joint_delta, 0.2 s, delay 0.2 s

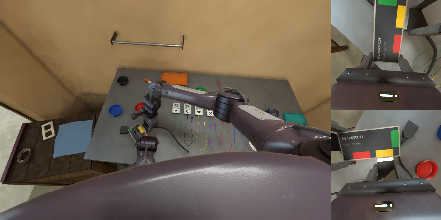R joints 50 12 -77 63 -67 -21 15, 448 22 113, -9 24 -97, 92 39 1, 46. L joints 1 17 -65 100 50 -81 -141, 332 42 108, 24 10 -97, 39 -92 0, 70. Torso joints 945. Base. Head -12 60. Camera 121 -14 839, 49 -10 -87, -21 -98 0

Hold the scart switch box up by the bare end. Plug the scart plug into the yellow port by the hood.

R493496505504500498517490 L486495522505470514480490 B500500500
